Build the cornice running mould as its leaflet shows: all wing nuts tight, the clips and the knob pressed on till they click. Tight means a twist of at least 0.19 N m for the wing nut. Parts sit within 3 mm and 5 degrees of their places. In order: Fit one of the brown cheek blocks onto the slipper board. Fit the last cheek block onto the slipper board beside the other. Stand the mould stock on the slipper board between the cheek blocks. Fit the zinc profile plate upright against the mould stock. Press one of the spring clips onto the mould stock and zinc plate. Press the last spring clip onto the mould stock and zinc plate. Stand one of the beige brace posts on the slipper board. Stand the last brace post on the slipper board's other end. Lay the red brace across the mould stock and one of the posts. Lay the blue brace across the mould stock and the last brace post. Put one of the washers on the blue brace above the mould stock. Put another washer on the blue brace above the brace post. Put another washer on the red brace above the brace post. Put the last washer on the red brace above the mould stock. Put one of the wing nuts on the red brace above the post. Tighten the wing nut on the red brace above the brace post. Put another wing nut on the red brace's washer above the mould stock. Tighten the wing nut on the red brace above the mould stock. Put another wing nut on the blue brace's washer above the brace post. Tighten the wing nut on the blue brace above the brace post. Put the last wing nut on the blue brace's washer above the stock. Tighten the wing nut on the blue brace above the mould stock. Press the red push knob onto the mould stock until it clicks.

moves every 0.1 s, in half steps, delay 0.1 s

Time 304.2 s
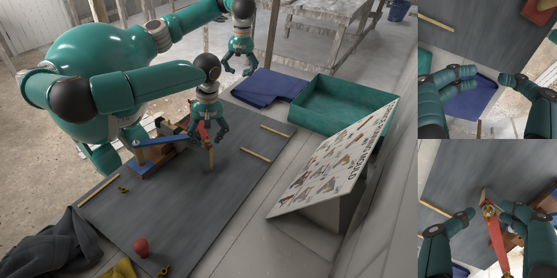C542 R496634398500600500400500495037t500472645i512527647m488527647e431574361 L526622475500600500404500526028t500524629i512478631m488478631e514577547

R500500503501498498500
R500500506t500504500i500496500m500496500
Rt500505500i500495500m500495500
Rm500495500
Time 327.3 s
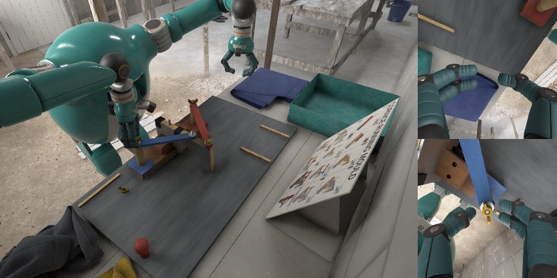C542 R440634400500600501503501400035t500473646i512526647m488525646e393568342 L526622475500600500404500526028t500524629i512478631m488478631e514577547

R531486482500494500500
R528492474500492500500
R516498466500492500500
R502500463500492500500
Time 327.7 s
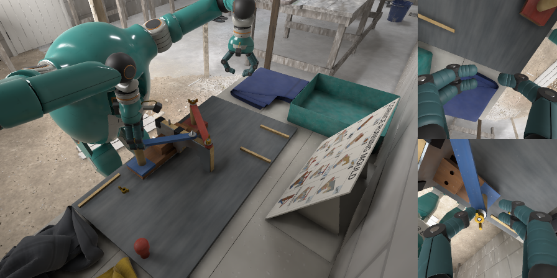C542 R445632394500600501509501400036t500472646i512526647m488525646e392570341 L526622475500600500404500526028t500524629i512478631m488478631e514577547

R491500467500492500500
R482500475500492500500
R473500482500492500500t500502499
R467500496500492500500
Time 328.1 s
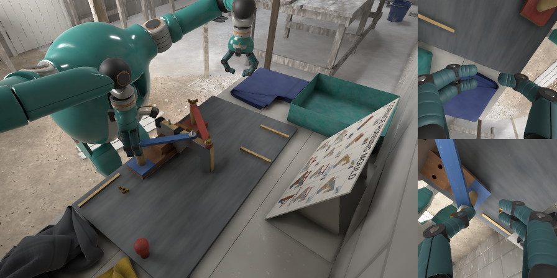C542 R441632389500600501515501401035t500473646i512526647m488525646e385571340 L526622475500600500404500526028t500524629i512478631m488478631e514577547

R468502510499492502500
R476502522499492502500e497490503
R486500532500490500500
R499500536500490500500t500499501
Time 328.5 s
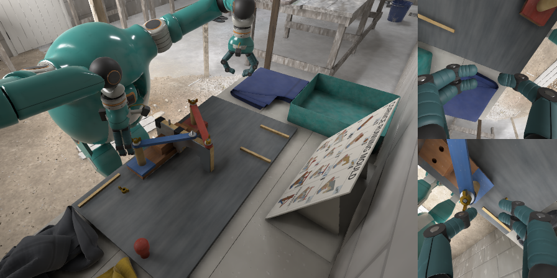C542 R436632393500600501521501402033t500475645i512526647m488525646e383570340 L526622475500600500404500526028t500524629i512478631m488478631e514577547

R511500533500492500500
R523500525500492500500t500498501
R533500517500492500500t500498501
R536500504500492500500
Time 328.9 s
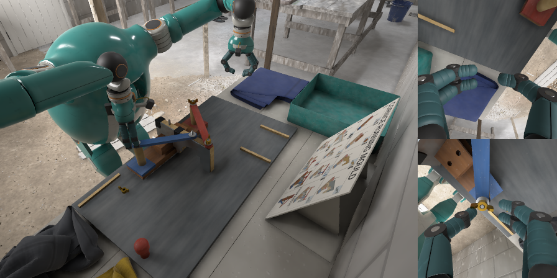C542 R440632398499600500528500404034t500474646i512526647m488525646e393569342 L526622475500600500404500526028t500524629i512478631m488478631e514577547

R535502490500492500500t500498500
R526502478501492498500t500499500
R517502470501492498500
R506500468500492500500t500502499
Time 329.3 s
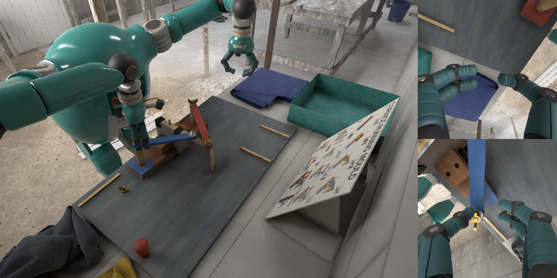C542 R446633395500600501534501406037t500471646i512526647m488525646e394571341 L526622475500600500404500526028t500524629i512478631m488478631e514577547

R493500468500492500500e470496495
R479500475498492499500t500503499e463496495
R472500484498492499500
R469500497500492500500t500502500
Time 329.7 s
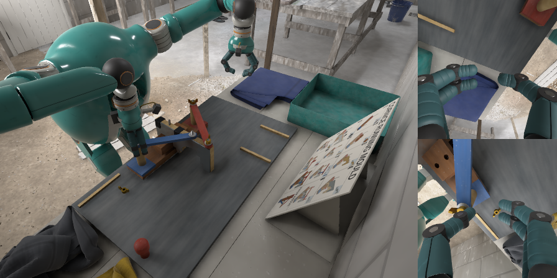C542 R443633389500600500539500408035t500474645i512526647m488525646e387571340 L526622475500600500404500526028t500524629i512478631m488478631e514577547

R468500510500492500500
R475500523500492500500
R486500532502492501500
R499500536502492501500t500498501
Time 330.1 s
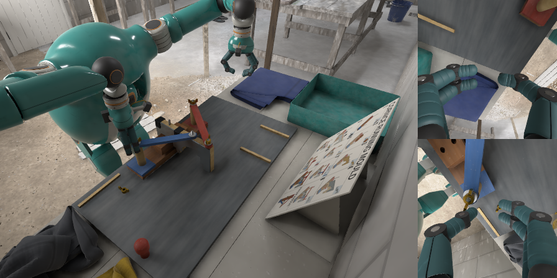C542 R438633393500600501545501411033t500476645i512526647m488525646e385571340 L526622475500600500404500526028t500524629i512478631m488478631e514577547

R513500534500492500500
R525502526500492500500t500497501
R530502517500492500500
R519500508
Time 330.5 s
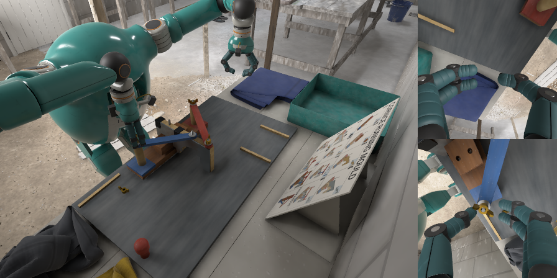C542 R442633399500600501550501414035t500473646i512526647m488525646e395571342 L526622475500600500404500526028t500524629i512478631m488478631e514577547

R506500502500498500500
hold
R500500500t500501499
R504500498
R515500494500496500500
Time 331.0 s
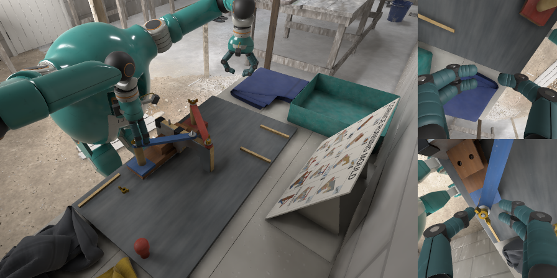C542 R443633399500600501551501414036t500472646i512526647m488525646e396571342 L526622475500600500404500526028t500524629i512478631m488478631e514577547

R526500488500494500500e510500503
R526500478500492500500e502498501
R519500471500492500500t500502499
R504500467500492500500
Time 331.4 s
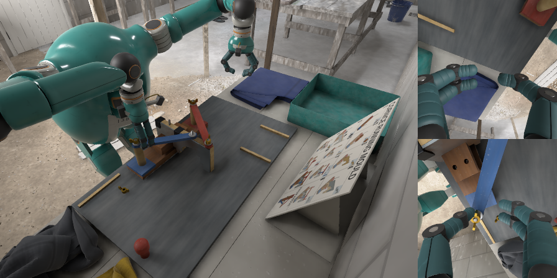C542 R447633396499600501555501417037t500472646i512526647m488525646e396571342 L526622475500600500404500526028t500524629i512478631m488478631e514577547

R490502468500492500500t500503499
R479502475498492499500t500503500
R472500487498492499500
R469500500500490500500
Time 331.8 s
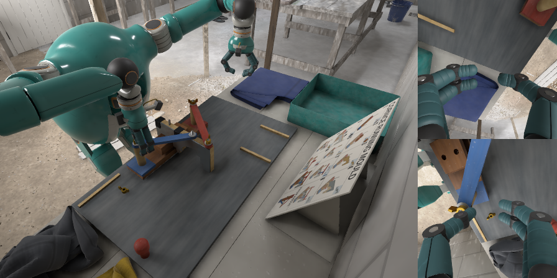C542 R445633390500600500560500420033t500475645i512526647m488525646e389572340 L526622475500600500404500526028t500524629i512478631m488478631e514577547

R468500510500490500500
R475500523500492500500t500498501
R486500532500492500500t500497501
R499500536502492501500
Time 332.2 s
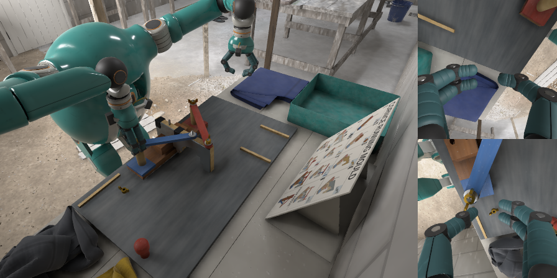C542 R439633393500600500565500424032t500476645i512526647m488525646e388572340 L526622475500600500404500526028t500524629i512478631m488478631e514577547

R513500534502492501500t500497501
R525500526500492500500
R533500517500492500500t500498500e539494512
R536500504500492500500
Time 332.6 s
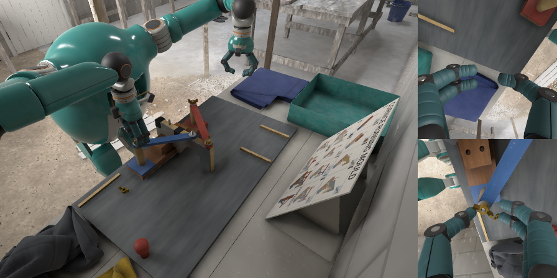C542 R442633400500600500570501429035t500473646i512526647m488525646e397571342 L526622475500600500404500526028t500524629i512478631m488478631e514577547

R533502491500492500500
R525502479500492500500
R517500470500492500500
R503500466500492500500
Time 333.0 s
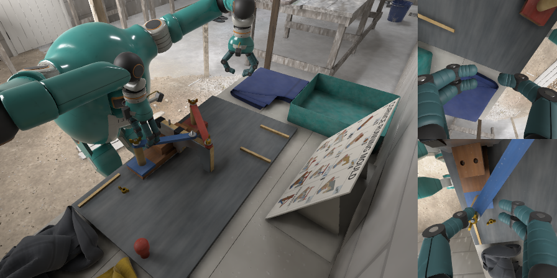C542 R449633397499600500574501433037t500471646i512526647m488525646e399572342 L526622475500600500404500526028t500524629i512478631m488478631e514577547

R490500468500492500500t500503499
R478502476498492499500
R469502487498492499500
R466500500500492500500t500501500
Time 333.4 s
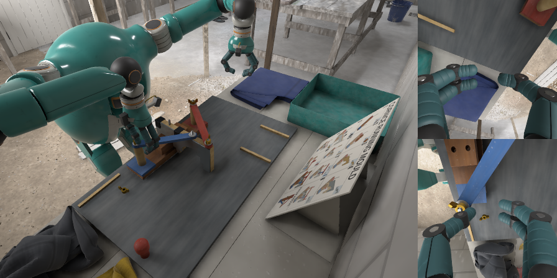C542 R446633391500600500578500438034t500474645i512526647m488525646e391573340 L526622475500600500404500526028t500524629i512478631m488478631e514577547

R468500513502492501500
R479500524500490500500t500499501
R491500526500492500500t500498501e513490506
R497498503t500497501
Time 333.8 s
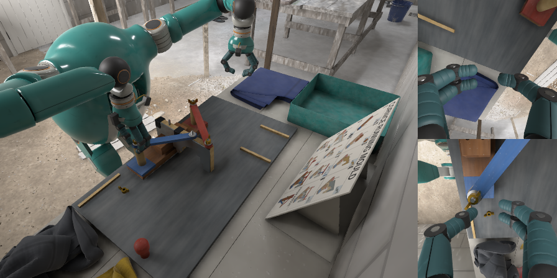C542 R441633395500600500582500443033t500476645i512526647m488525646e391572340 L526622475500600500404500526028t500524629i512478631m488478631e514577547

R498498477t500497501
R498500477
Rt500499500
hold
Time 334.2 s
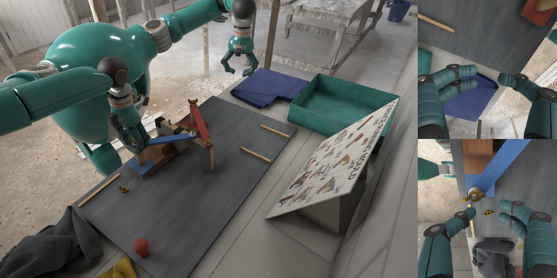C542 R440633392499600500583501444035t500473646i512526647m488525646e387573339 L526622475500600500404500526028t500524629i512478631m488478631e514577547

Rt500501499
R500500506t500497500i500503500m500504500
R497502531t500497500
R495506556500504500500i500503500
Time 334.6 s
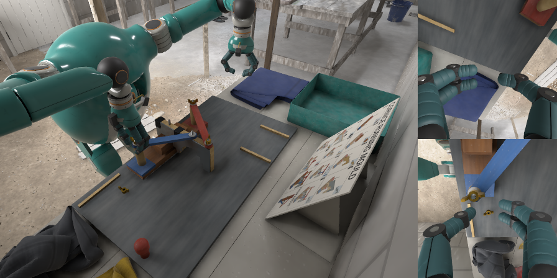C542 R440633393499600500582501443037t500472645i512527647m488527646e390572340 L526622475500600500404500526028t500524629i512478631m488478631e514577547

R495504543500536500500
R499502517500572500500e509484508
R500500500500588500500e495480506
R501500498500592500500t500504500i500496500m500496500
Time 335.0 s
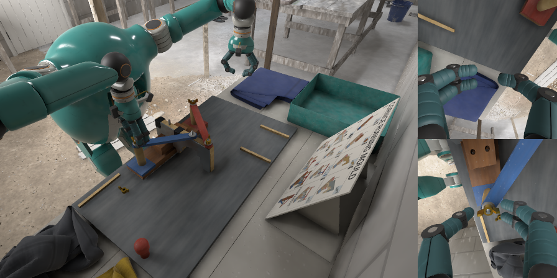C542 R439634400499600500558500418042t500470646i512529647m488529646e394569342 L526622475500600500404500526028t500524629i512478631m488478631e514577547

R502500501500592500500t500504499i500497499m500498500
R500500500500592500500t500513496i500490497m500491498
R500502500500590500500t500503500i500498500m500498500e496488505
R502504501500584500500t500509498i500493499m500493499
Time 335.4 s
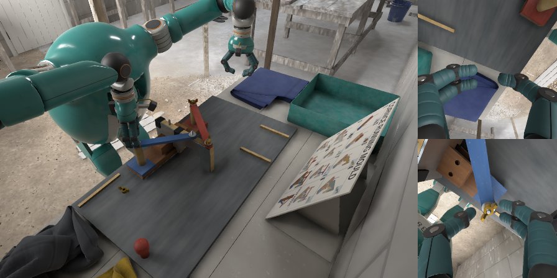C542 R440634400500600501492501400029t500478644i512523645m488524646e393567342 L526622475500600500404500526028t500524629i512478631m488478631e514577547

R502504501498552499500t500499502i500500502m500499501
R500502500500520500500t500502501i500497501m500497501
Rt500501502i500497501m500497501
Rm500496500
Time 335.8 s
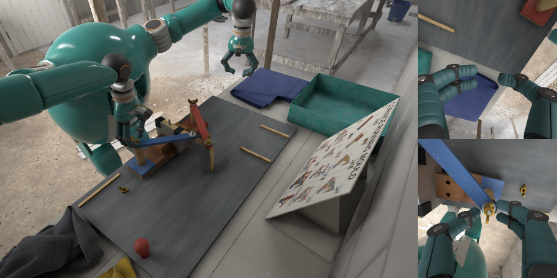C542 R440635401500600501460501408024t500480645i512521647m488522646e393567343 L526622475500600500404500526028t500524629i512478631m488478631e514577547

Rt500507498i500494499m500494499
Rt500514495i500489497m500490497
R500502500t500502500i500499500m500499500
R500504500t500504499i500496499m500497499
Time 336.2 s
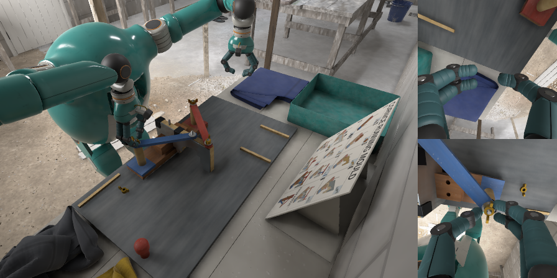C542 R440635401500600501460501408009t500488643i512515646m488514645e393567343 L526622475500600500404500526028t500524629i512478631m488478631e514577547

Rt500513494i500488495m500490496
Rt500525485i500479490m500481491
Rt500525485i500479490m500481492
R501500498498506499500t500525486i500478490
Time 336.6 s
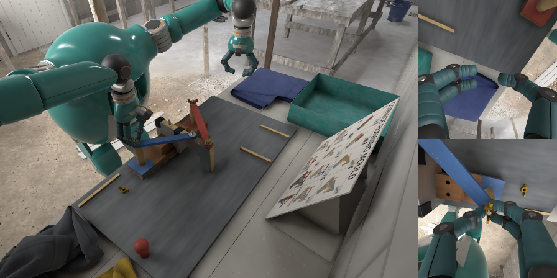C542 R440635401500600501460501408004t500490642i512513645m488510643e393567343 L526622475500600500404500526028t500524629i512478631m488478631e514577547

R501500498498538499500t500522487
R503502497500574500500t500517490m500483492e498488506
R503504497499590502500
R501504498499586502500
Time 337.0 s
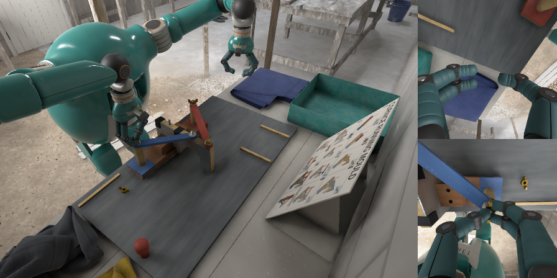C542 R440635401501600501430501428000t500496640i512512645m488509644e393565343 L526622475500600500404500526028t500524629i512478631m488478631e514577547

R500504497499554502500
R498504499499520502500
hold
hold
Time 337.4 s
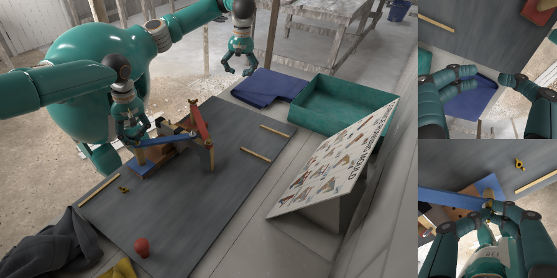C542 R440635400501600501411501455000t500496640i512512645m488509644e393565343 L526622475500600500404500526028t500524629i512478631m488478631e514577547

R498498499t500516491i500481491m500485493
R498494499t500513493i500483492m500487494
Rt500506497i500489495m500494497
Rt500493502i500502499m500505500
Rt500483504i500510501m500513502
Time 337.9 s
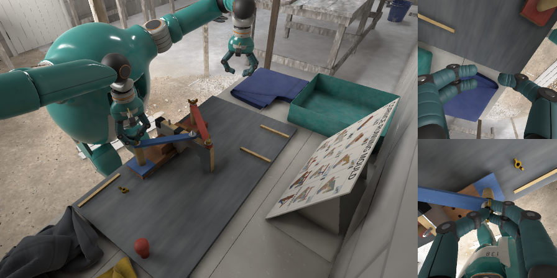C542 R440634400500600500411500455000t500494641i512511645m488509644e393564344 L526622475500600500404500526028t500524629i512478631m488478631e514577547

Rt500481505i500512502m500515503
R502500501500500500500i500511502
Rt500494501i500505501m500505501
R500500500i500501500
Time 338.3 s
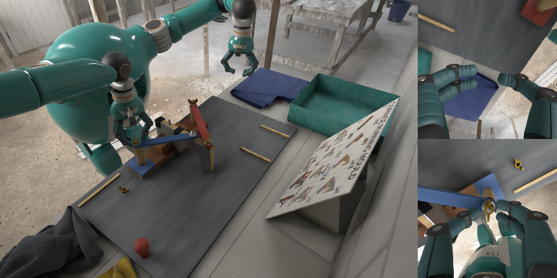C542 R440634400500600500411501455029t500476646i512523647m488522647e393564344 L526622475500600500404500526028t500524629i512478631m488478631e514577547

R500500500500502500500
R500504497497516503500
R500506497496526507500e513492506
R501506498498520506500
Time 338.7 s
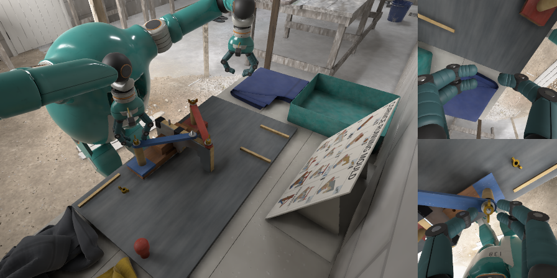C542 R440635400498600499407498464029t500476645i512523647m488522647e394564344 L526622475500600500404500526028t500524629i512478631m488478631e514577547

R500506500
hold
hold
Rt500504500i500495500m500496500
Rm500495500
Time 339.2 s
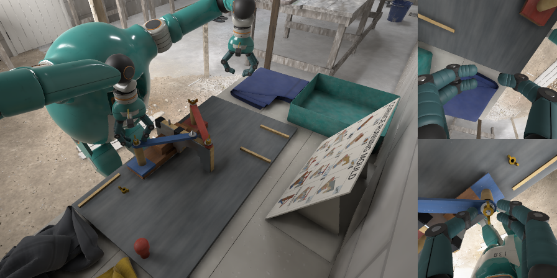C542 R440635400497600499405497468029t500476645i512523647m488522647e395563344 L526622475500600500404500526028t500524629i512478631m488478631e514577547

Rt500505500i500495500m500495500
Rt500505500i500494500m500495500
Rt500505500i500494500m500495500
Rt500505500i500494500m500495500
